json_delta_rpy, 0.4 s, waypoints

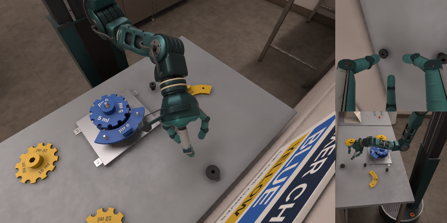R 552 -38 118, 44 -3 -90, -69 63 -36, 54, tips 0 -36 152, 31 18 152, -31 18 152. Base. Camera 663 -193 575, -42 32 -85, 65 76 -3

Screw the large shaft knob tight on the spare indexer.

{"arm": {"position": {"x": 21.0, "y": 16.8, "z": -53.5}, "rotation": {"roll": 2.1, "pitch": 25.6, "yaw": 5.7}, "grip": 0.36, "index": {"index_x": -0.2, "index_y": 0.3, "index_z": 0.0}, "middle": {"middle_x": 0.4, "middle_y": -0.3, "middle_z": -0.1}}, "base": {"forward": 0.1, "left": 0.0, "turn_left": 0.0}}
